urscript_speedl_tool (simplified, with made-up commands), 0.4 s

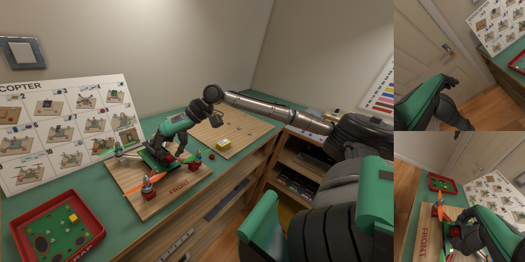R -51 330 388, -7 100 -1, -98 -7 -20, 30, tips 14 24 124, 24 70 125, 7 69 125, -10 41 66, -22 40 59. L -464 217 -37, -1 100 1, 71 1 -71, 96, tips 15 12 123, 21 -106 124, 4 -106 125, -13 -107 122, -28 -104 102. Base. Head -46 26. Camera 1303, 5 52 85, 99 -10 0

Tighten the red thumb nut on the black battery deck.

right: speedl(in_tool([-0.001, 0.001, 0.000, 0.00, 0.17, -1.93]), a=5)
right: rq_move(176)
right: set_thumb([0.000, 0.000, 0.000])
right: set_index([0.000, 0.000, 0.000])
right: set_middle([0.000, 0.000, 0.000])
right: set_ring([0.000, 0.000, 0.000])
right: set_little([0.000, 0.000, 0.000])
left: speedl(in_tool([0.000, 0.000, 0.000, 0.00, 0.00, 0.00]), a=5)
left: rq_move(0)
left: set_thumb([0.000, 0.000, 0.000])
left: set_index([0.000, 0.000, 0.000])
left: set_middle([0.000, 0.000, 0.000])
left: set_ring([0.000, 0.000, 0.000])
left: set_little([0.000, 0.000, 0.000])
set_base([0.000, 0.000, 0.000])
set_head([0.00, 0.00])
